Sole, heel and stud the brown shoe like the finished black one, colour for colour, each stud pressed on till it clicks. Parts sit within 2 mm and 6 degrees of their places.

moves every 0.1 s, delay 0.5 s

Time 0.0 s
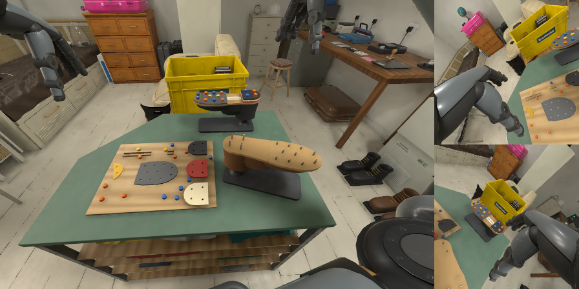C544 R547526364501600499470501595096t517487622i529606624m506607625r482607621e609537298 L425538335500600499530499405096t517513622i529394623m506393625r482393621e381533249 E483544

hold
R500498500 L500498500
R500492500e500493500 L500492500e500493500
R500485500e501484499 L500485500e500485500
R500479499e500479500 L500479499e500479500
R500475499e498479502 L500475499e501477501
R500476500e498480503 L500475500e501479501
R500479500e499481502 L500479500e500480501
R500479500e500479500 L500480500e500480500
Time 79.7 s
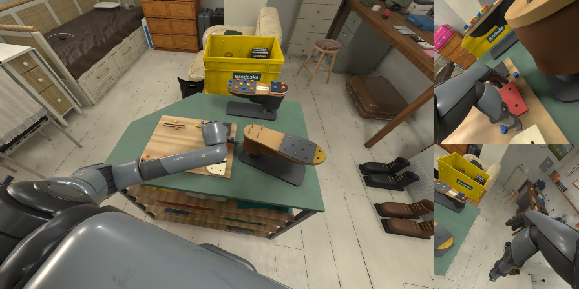C552 R620523309500600499535501594096t517487622i529606623m506607625r482607621e627534220 L506651365500600500485500401087t517505624i528401625m506402625r487460567e422605298 E521553

Lt500492501m500504500r500500497
Lt500493501i500503501
Li500502501r500500497
Lt500496500i500503500m500504500r500500497
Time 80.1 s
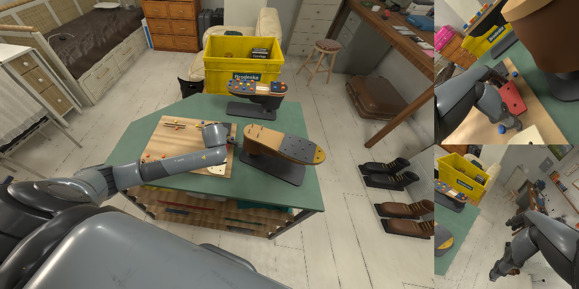C552 R620523309500600499535501594096t517487622i529606623m506607625r482607621e627534221 L506652365500600501485501401086t517505624i528401625m506402624r487460567e422605298 E521553

L500501500t500499500i500502500m500503501
Lt500497500i500502500m500504500r500500497
L500502499t500495500m500503500
Li500502500r500499497
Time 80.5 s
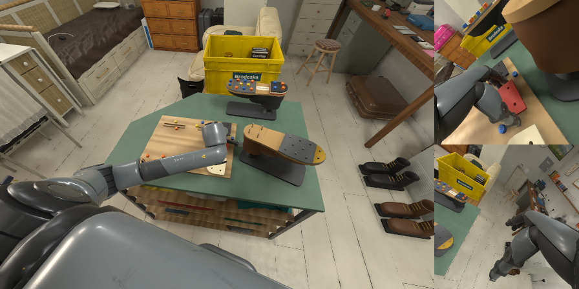C552 R620523309500600499535501594096t517487622i529606623m506607625r482607621e627534220 L506652365500600500485500401078t517499625i528404626m506405624r487460563e422605298 E521553

Lt500494500m500503500
Li500503500m500504500r500499498
Lt501494501m500505500r500499498
L499501500t501493501
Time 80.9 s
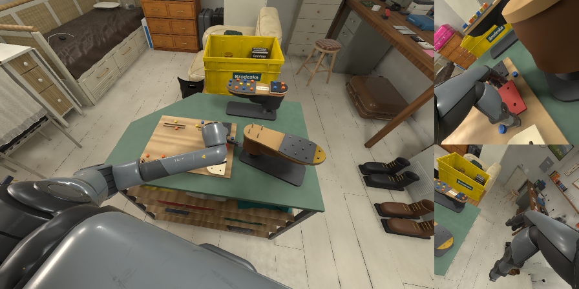C552 R620523309500600499535501594096t517487622i529606623m506607625r482607621e627534220 L506652365500600500485500401077t516499624i528405625m506406624r487460560e422605298 E521553

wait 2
L500490500
L500478500
L501465500500503500500
L502457499500505500500
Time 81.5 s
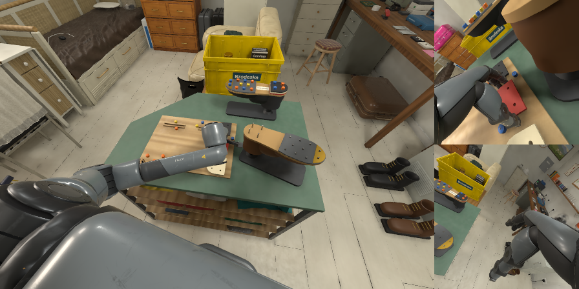C552 R620523309500600499535501594096t517487622i529606623m506607625r482607621e627534220 L506652364500600500485500401076t517499624i528406625m506406624r487458556e422605298 E521553

L505451499500506500500
L508450498500508500500e500485517
L511452497500509500500e503484519
L516453496500509500500
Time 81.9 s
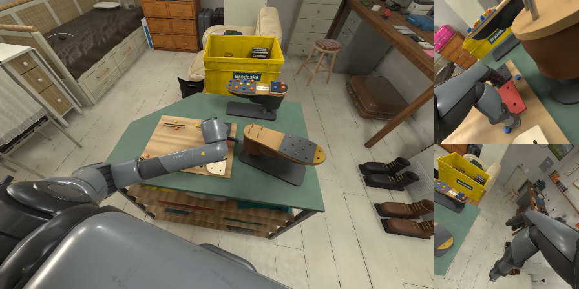C552 R620523309500600499535501594096t517487622i529606623m506607625r482607621e627534220 L506643364500600500483500401076t517499624i528406625m506407624r487458556e421604299 E521553

L523457494500509500500
L530462491500510500500
L537474489499509500500
L541486489499508500500
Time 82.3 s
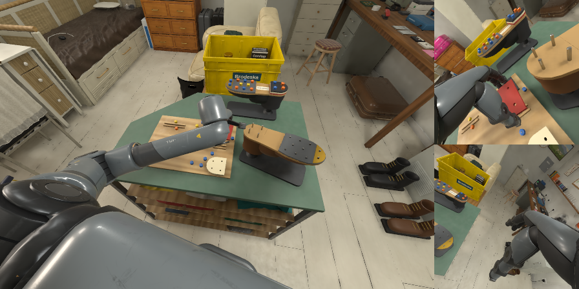C552 R620523309500600499535501594096t517487622i529606623m506607625r482607621e627534220 L510622363500600501472501404076t517499624i528406625m506407624r487458556e421598306 E521553

L538499490500506499500
L531507491500504499500
L521511493500503499500
L512511496
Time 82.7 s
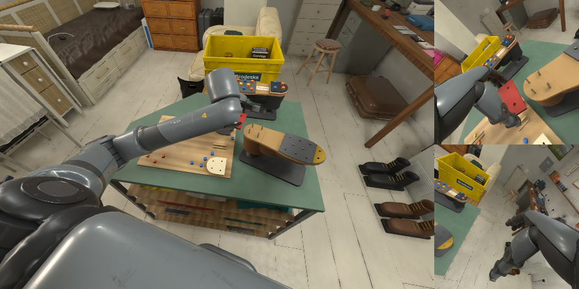C552 R620523309500600499535501594096t517487622i529606623m506607625r482607621e627534220 L522606360500600500459500409076t517499624i528406625m506407624r487458556e431594315 E521553

L504507499t499493500i500503500r500499500
hold
L500501500
hold
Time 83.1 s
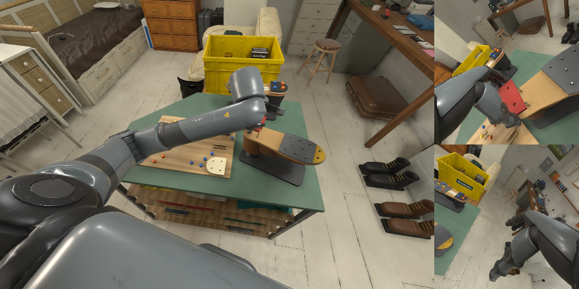C552 R620523309500600499535501594096t517487622i529606623m506607625r482607621e627534220 L536607356501600500452500412076t517499624i528406625m506407624r487458556e441594318 E521553

hold
L501501499502500502500
L501502499503499503500
L502503500503499503500
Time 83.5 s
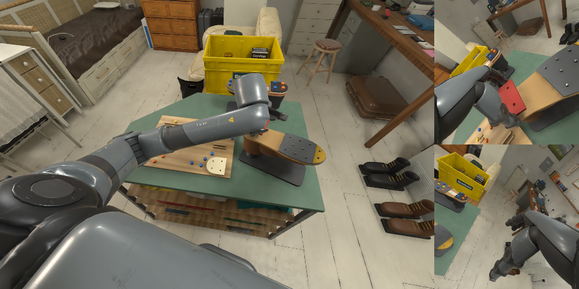C552 R620523309500600499535501594096t517487622i529606623m506607625r482607621e627534220 L537609356501600500452501412076t516499624i528406625m506406624r486457556e442595317 E521553

L502503500502500503500t501493501
L501502500
hold
hold
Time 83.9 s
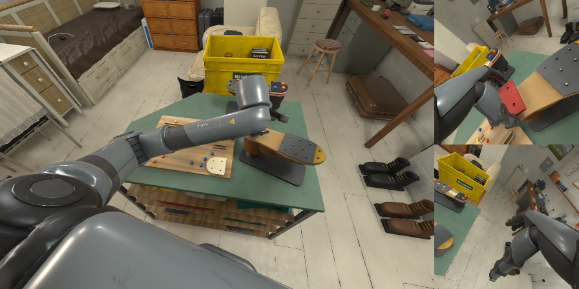C552 R620523309500600499535501594096t517487622i529606623m506607625r482607621e627534220 L538610356499600502452501412076t516499624i528406625m506406624r486457556e443595317 E521553

hold
hold
L500501500
L499502500
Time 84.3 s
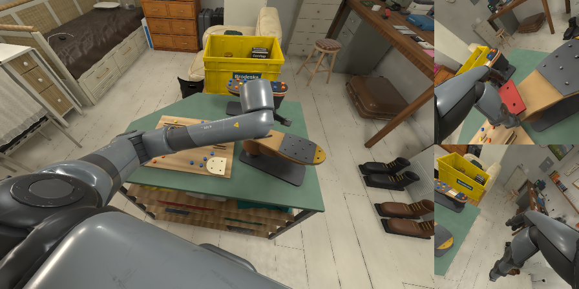C552 R620523309500600499535501594096t517487622i529606623m506607625r482607621e627534220 L538611356496600504452502412076t516499624i528406625m506407624r486457556e444594318 E521553

L499504500
L500505500e497499500
L500505500
L500505500
L500505500
L500505500
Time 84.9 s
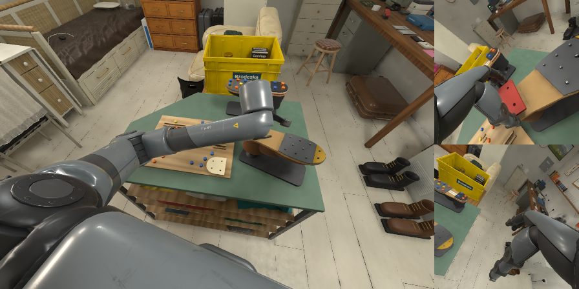C552 R620523309500600499535501594096t517487622i529606623m506607625r482607621e627534220 L538612356496600504452502412076t516499624i528406625m506407624r486457556e443595318 E521553

L500505500
L500505500
L500505500
L500505499
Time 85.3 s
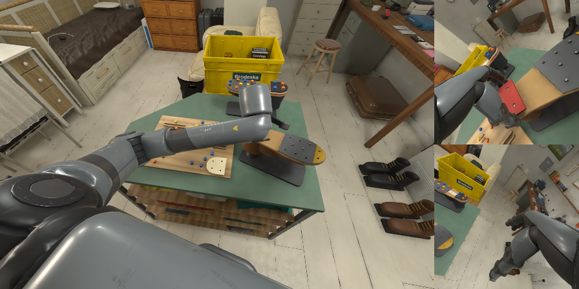C552 R620523309500600499535501594096t517487622i529606623m506607625r482607621e627534220 L538615356496600504452502412076t516499624i528406625m506407624r486457556e443595317 E521553

L500505499
L500504500t502492501
hold
hold
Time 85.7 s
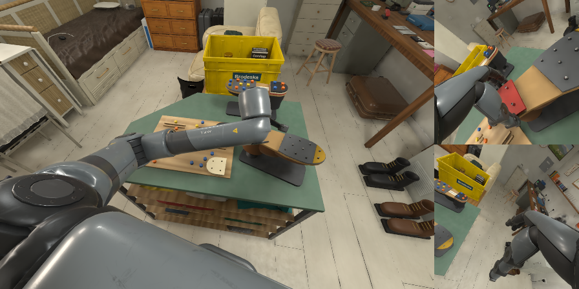C552 R620523309500600499535501594096t517487622i529606623m506607625r482607621e627534220 L538617356496600504452502412076t516499624i528406625m506407624r486457556e442596317 E521553

L500501500t501494501i500502501m500503500
Lt500498500i500501500m500501500
Lt500501500i500499500m500499500
Lt500501500m500499500
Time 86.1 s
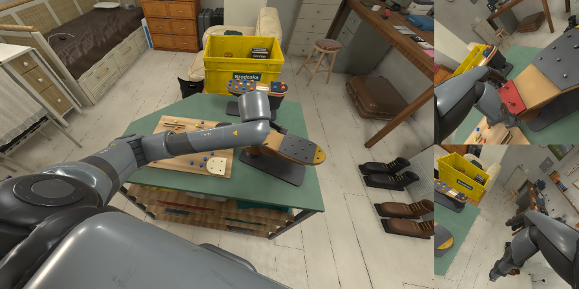C552 R620523309500600499535501594096t517487622i529606623m506607625r482607621e627534220 L538618356496600504452502412076t517499624i528406625m506407624r486457556e442596316 E521553

Lt500502500i500498500m500498500
Lt500502500i500497500m500497500
Lt500502500
Lm500497500r500502504
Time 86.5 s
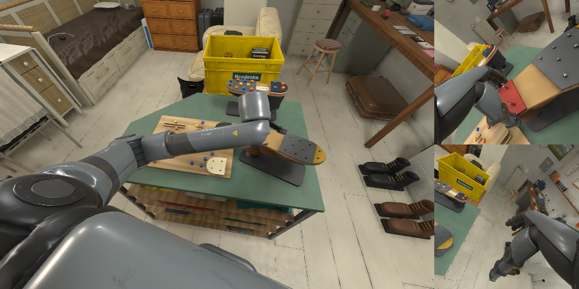C552 R620523309500600499535501594096t517487622i529606623m506607625r482607621e627534220 L538618356496600504452502412078t517500624i528405625m506406624r486457556e442596316 E521553

L500498500t500501500r500501505
L499489500t500501500m500499500r500501505
L498478499500499499500t500501500r500501506
L490470495500497499500
L480465491500496500500t500501500r500501504
L469472486499495500500
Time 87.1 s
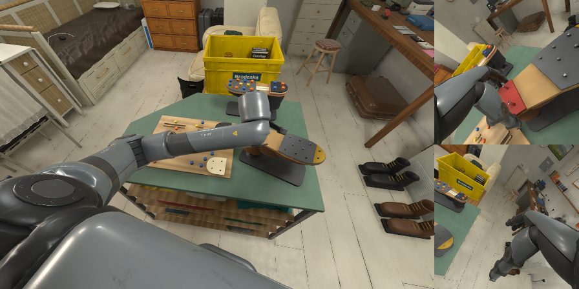C552 R620523309500600499535501594096t517487622i529606623m506607625r482607621e627534220 L538618356496600504452502412085t517503624i528402625m506402624r487459559e442596316 E521553

L460484482499493500500e473501492
L457499480499492499500e465505485
L458513480499492499500
L463527483499492500500
